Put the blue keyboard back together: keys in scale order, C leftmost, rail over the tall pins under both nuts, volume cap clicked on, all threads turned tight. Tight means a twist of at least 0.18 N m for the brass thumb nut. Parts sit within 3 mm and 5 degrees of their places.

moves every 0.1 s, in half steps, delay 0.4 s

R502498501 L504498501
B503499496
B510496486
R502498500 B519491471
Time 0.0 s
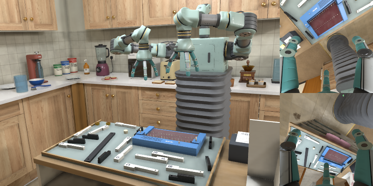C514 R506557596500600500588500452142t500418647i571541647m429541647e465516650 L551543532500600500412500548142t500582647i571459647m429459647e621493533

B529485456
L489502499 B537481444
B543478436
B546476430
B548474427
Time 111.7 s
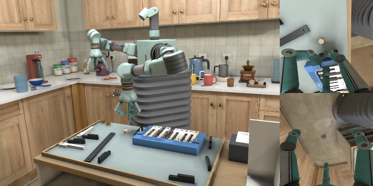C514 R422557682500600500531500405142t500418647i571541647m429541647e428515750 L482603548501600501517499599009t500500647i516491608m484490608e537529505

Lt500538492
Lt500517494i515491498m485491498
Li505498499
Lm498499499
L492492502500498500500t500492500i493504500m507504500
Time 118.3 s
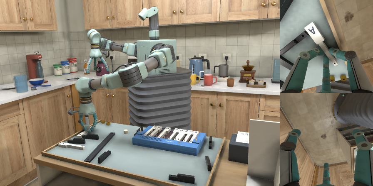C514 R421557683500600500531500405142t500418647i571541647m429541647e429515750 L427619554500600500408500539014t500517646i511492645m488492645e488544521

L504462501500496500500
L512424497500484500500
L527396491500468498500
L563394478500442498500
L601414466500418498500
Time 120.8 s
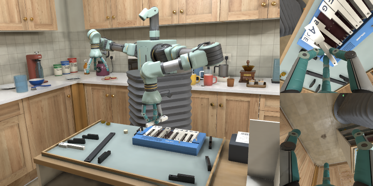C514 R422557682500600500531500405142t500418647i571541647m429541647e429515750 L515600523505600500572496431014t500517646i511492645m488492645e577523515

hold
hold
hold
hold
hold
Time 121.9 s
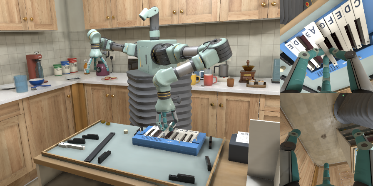C514 R422557682500600500531500405142t500418647i571541647m429541647e429515750 L528608519506600500589495455014t500517646i511492645m488492645e588520521

L500502502498498500500
L500504502
L500506502498500499500
L500510502498500500500
L502514501496500501500
L502514501
L503512503496500501500i498502499m502502499
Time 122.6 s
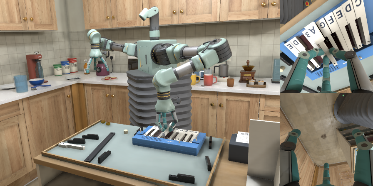C514 R422557682500600500531500405142t500418647i571541647m429541647e429515750 L527609519506600500589494456014t500517646i511492645m488492645e587520521

Lt500498499i500501500m500501500
Lt500501500i504499501m497499501
Lt500503500i506498501m495498501
Lt500503500i507498501m494498501
L500498502i505498501m495498501
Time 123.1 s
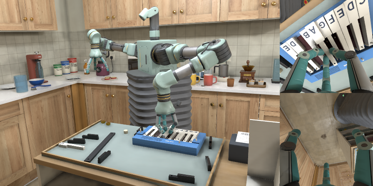C514 R422557682500600500531500405142t500418647i571541647m429541647e429515750 L527612519506600498589494456014t500517646i511492645m488492645e587521520

Li502499501m498499501
hold
hold
L500496502
hold
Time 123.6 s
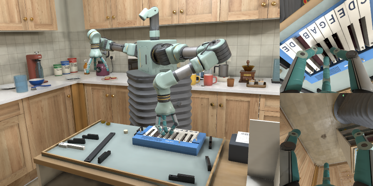C514 R422557682500600500531500405142t500418647i571541647m429541647e429515750 L527612519506600497589493456024t500520647i517490646m483490646e586521520

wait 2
L492472502t500503500i502499500m498499500
L475450500500504500500
L435440496500516500500t500502500
L395448492500530500500
L363468489502544500500
L349482489502554500500
L344492488502562501500
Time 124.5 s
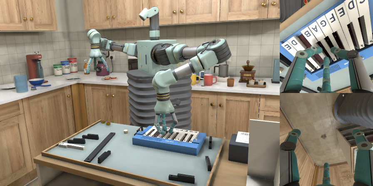C514 R422557682500600500531500405142t500418647i571541647m429541647e429515750 L526609519506600497589494455028t500522646i519489647m481489647e586520520

L345496490502568501500
L345496490502572501500e350544470
L345496490502576501500
L344494488502578501500
L344496488502578501500
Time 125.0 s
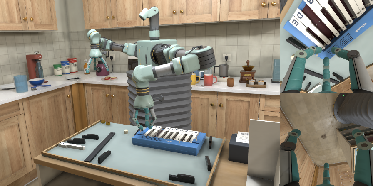C514 R421557682500600500531500405142t500418647i571541647m429541647e429515750 L500603516505600497572494431029t500523647i520489647m480489647e565528510

L345496490502576501500
L345496490503576503500
L345496490503572503500
L346500487503568503500
L348508487503560503500
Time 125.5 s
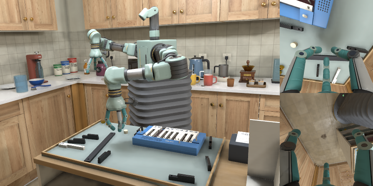C514 R422557682500600500531500405142t500418647i571541647m429541647e429515750 L468603513503600497527497404029t500523647i520489647m480489647e535535506

L359522488503552503500
L393540492501540504500
L435552496499526502500
L473544499499514502500
hold
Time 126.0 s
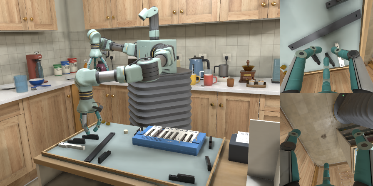C514 R421557682500600500531500405142t500418647i571541647m429541647e429515750 L435603510501600500478500402029t500523647i520489647m480489647e505537512

hold
hold
hold
L502498501
L502504501
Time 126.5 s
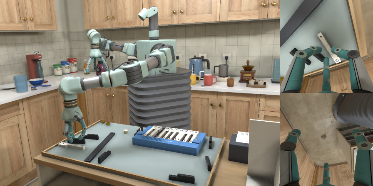C514 R421557683500600500531500405142t500418647i571541647m429541647e429515751 L420611509500600500460500409029t500523647i520489647m480489647e490541520

L502516501
L502526501
L502532501
L502532501
L502526501
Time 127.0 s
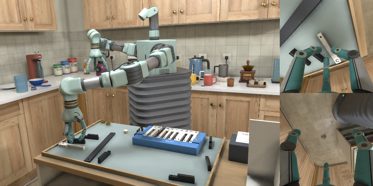C514 R421557683500600500531500405142t500418647i571541647m429541647e429515751 L420612509500600500459500409029t500523647i520489647m480489647e490541520

L502516501
L502508501
hold
hold
Lt500495500i495503500m505503500
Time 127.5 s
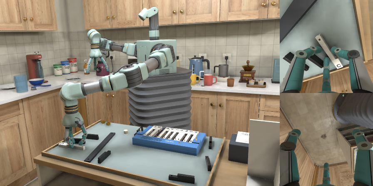C514 R421557682500600500531500405142t500418647i571541647m429541647e429515751 L420618509500600500460500409029t500523647i520489647m480489647e489545521

hold
Lt500495500
Lt500498499i497502498m504502498
Lt500496498i494503497m506503497
hold
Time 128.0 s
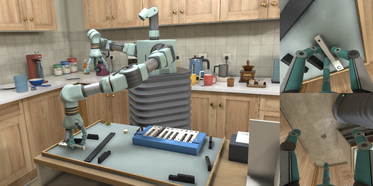C514 R421557682500600500531500405142t500418647i571541647m429541647e429515750 L420620509500600500460500409028t500522647i519489647m481489647e489546521

Lt500495498
Li497503499
Li498503499m503503499
hold
Lt500496499
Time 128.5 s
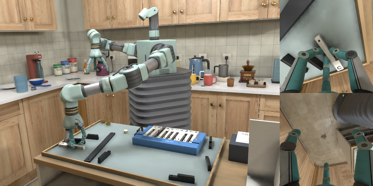C514 R421557682500600500531500405142t500418647i571541647m429541647e429515751 L420620509500600500460500409016t500518646i513492645m487492646e489546521

hold
hold
hold
hold
hold
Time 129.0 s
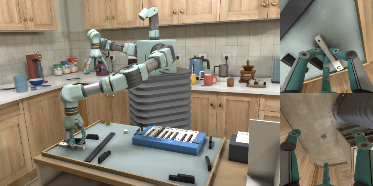C514 R421557682500600500531500405142t500418647i571541647m429541647e429515751 L420620509500600500460500409015t500518646i512492645m488492646e489546521

hold
L502480501
L505458503
L515420502500508500500
L533392506500520500500
L573392510500536500500
L614414517500550500500
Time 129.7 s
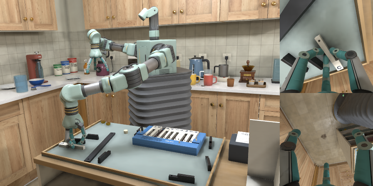C514 R421557682500600500531500405142t500418647i571541647m429541647e429515751 L420619509500600500460500409015t500518647i512492645m488492646e489546521

L649452520502562500500
L664476522502570501500
L669492523502578501500
L669498523502582501500
L669500523502586500500
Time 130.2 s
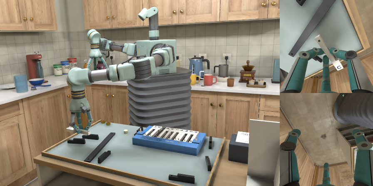C514 R421557683500600500531500405142t500418647i571541647m429541647e429515751 L432601511500600500442499419015t500518647i512492645m488492646e500535513

L669498523502586500500
L669498525502586501500
L669498525502584501500
L669498525502580501500
L667500524502576501500e660484544
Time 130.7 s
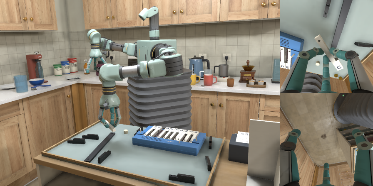C514 R422557682500600500531500405142t500418647i571541647m429541647e429515750 L466599515499600501408499462015t500518647i512492645m488492646e533532505

L664508522500568502500e657486559
L656520522500560502500e645484569
L620538519500546502500e601488555
L580552513502530500500e553492532
L539544507502516500500
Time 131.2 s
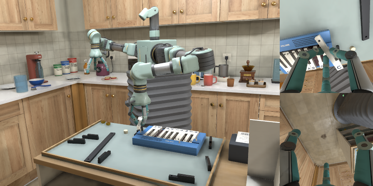C514 R422557682500600500531500405142t500418647i571541647m429541647e429515750 L501600520498600503402498518015t500518647i512492645m488492646e567528510

L515526502
hold
hold
hold
L502498501502500500500
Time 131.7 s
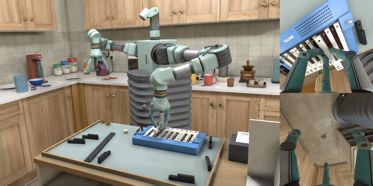C514 R422557682500600500531500405142t500418647i571541647m429541647e429515750 L520608522498600504410497544015t500518647i512492645m488492646e588526520

L502498501504500499500
L500504500
L500508500
L500512502500500502500
L500512502499500502500
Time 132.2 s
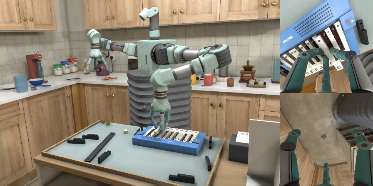C514 R422557682500600500531500405142t500418647i571541647m429541647e429515750 L521608522499600505410497544015t500518647i512492645m488492646e588526521

L503510503497500503500
L503508503i499502500m501503499
L503504503496500501500t500499500i500501500m500501500
L500502502t500501500i501500500m499500500
Lt500502500i502499500m498499500
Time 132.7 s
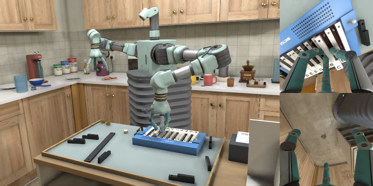C514 R421557682500600500531500405142t500418647i571541647m429541647e429515750 L520611522498600506410496544015t500518647i512492645m488492646e587526520

L500498502t500503500i503498500m497498500
hold
Li502499500m497498500
Li503499500m497499500
Li503499501m497499501
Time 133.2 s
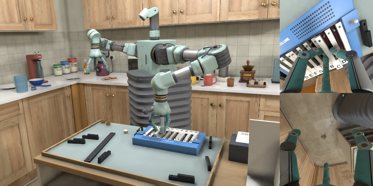C514 R422557682500600500531500405142t500418647i571541647m429541647e429515750 L520612522498600504410496544018t500520647i513491646m487491646e587527520

hold
L502496501
Lm499500500
hold
Li501500500
hold
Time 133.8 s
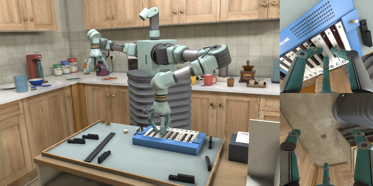C514 R422557682500600500531500405142t500418647i571541647m429541647e429515750 L520612522498600504410496544026t500522647i517489646m482489647e587526520

hold
L519482495t500499500
L540466488500498500500
L578464474500496500500e571482554
L611472464498494499500e591476574
L633484456498492499500e594474586
L643492454495490497500e584470586
L644496451495488497500e573470585
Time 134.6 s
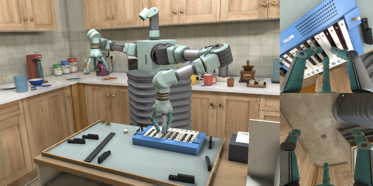C514 R421557682500600500531500405142t500418647i571541647m429541647e429515750 L524609521498600504410496543026t500521647i519489646m482489647e590525522

L644498451495488497500e561474579
L644500449495488497500e549480570
L639502453497490497500e540486560
L616510462497492497500
L586518472
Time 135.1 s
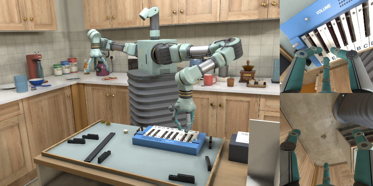C514 R422557682500600500531500405142t500418647i571541647m429541647e429515750 L551607512498600502407498538026t500521647i519489646m482489647e608520538

L550516485
hold
L508500500
L502498501
hold
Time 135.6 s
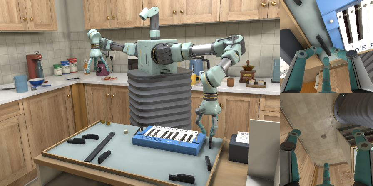C514 R422557682500600500531500405142t500418647i571541647m429541647e428515750 L575609503500600500405500532026t500521647i519489646m482489647e616518550

hold
L500508502500498500500
L500520500
L500530500
L500532500
L500528502
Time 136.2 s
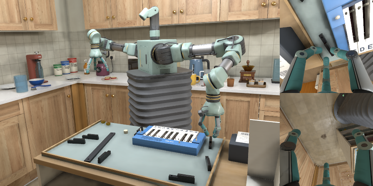C514 R422557682500600500531500405142t500418647i571541647m429541647e428515750 L576610502500600500405500532026t500521647i519489646m482489647e616518551

L500522502
hold
L502504501
hold
L502498501t500495500i497502500m503502500
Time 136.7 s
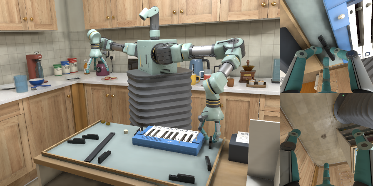C514 R422557682500600500531500405142t500418647i571541647m429541647e428515750 L576616502500600500405500531026t500521647i519489646m482489647e615521549

Lt500494500i496502500m504503500
Li496502500m504503500
Lt500499500i498501500m502501500
Lt500496498i496503498m504503498
Lt500494497i494504497m506504497
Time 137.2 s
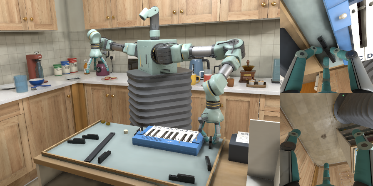C514 R422557682500600500531500405142t500418647i571541647m429541647e428515750 L576617502500600500405500531023t500519647i518490647m483490647e615522549

hold
Lt500493497m506504497
hold
Li497504498m503504498
hold
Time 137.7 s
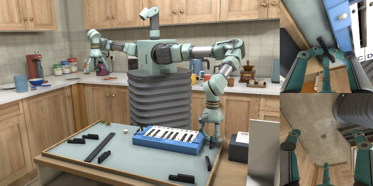C514 R422557682500600500531500405142t500418647i571541647m429541647e428515750 L576617502500600500405500531015t500515647i513492646m487492646e615522549

hold
hold
hold
hold
hold
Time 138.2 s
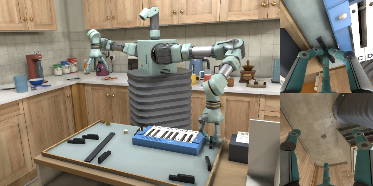C514 R422557682500600500531500405142t500418647i571541647m429541647e428515750 L576617502500600500405500531013t500515646i512492645m488492646e615522549

hold
L500484502
L500466502e504488509
L499432502500502502500i498505498m502505498e506464517
L490402502502504501500e501450514
L460392506508508500500e485440491
L423404507512514499500i496503498m504503498e468450463
L387448508516518500500e444478425
L374490507516520500500e437504413
L399532507515516500500
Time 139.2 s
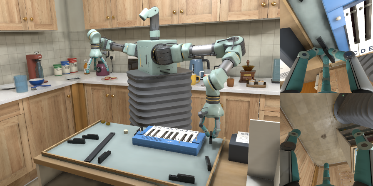C514 R422557682500600500531500405142t500418647i571541647m429541647e428515750 L576609502500600500405500532013t500515646i512492645m488492645e616518551

L439552505
L476544504504504501500
hold
hold
hold
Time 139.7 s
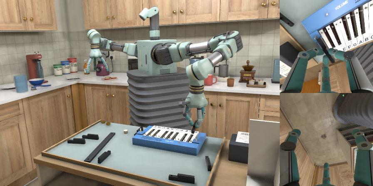C514 R421557682500600500531500405142t500418647i571541647m429541647e428515750 L556599503501600510409497542013t500515646i512491645m489491645e606513538

Li497504498m503505498
L500498500
hold
L500500502
L501504504
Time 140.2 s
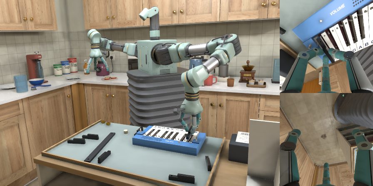C514 R422557682500600500531500405142t500418647i571541647m429541647e429515750 L553605504501599512410495544012t500515646i512491645m489491645e604516535

L501506504
L500508502
L500510500
L500512500
L502512501
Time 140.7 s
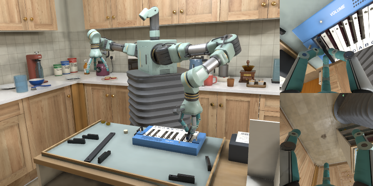C514 R422557682500600500531500405142t500418647i571541647m429541647e429515750 L553606504501599512410495544012t500515646i512492645m489492645e603516534

L503512503498500500500m504503498
L503512503496500501500
L501512504493500504500
L503510505491500504500
L503510505487500507500
